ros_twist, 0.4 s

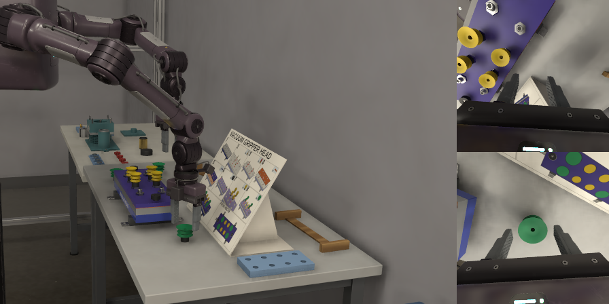R 522 -269 56, 0 0 -100, 67 -74 0, 70. L 496 82 192, 0 0 -100, 74 68 0, 46. Base. Camera 400 -1828 640, 15 96 -23, 99 -14 4

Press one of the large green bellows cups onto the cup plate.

right_twist: {linear: {x: 0.000, y: -0.001, z: -0.051}, angular: {x: 0.00, y: 0.00, z: 0.00}}
right_gripper: {position: 0.070}
left_twist: {linear: {x: 0.000, y: 0.000, z: 0.000}, angular: {x: 0.00, y: 0.00, z: 0.00}}
left_gripper: {position: 0.047}
cmd_vel: {linear: {x: 0.000, y: 0.000}, angular: {z: 0.000}}
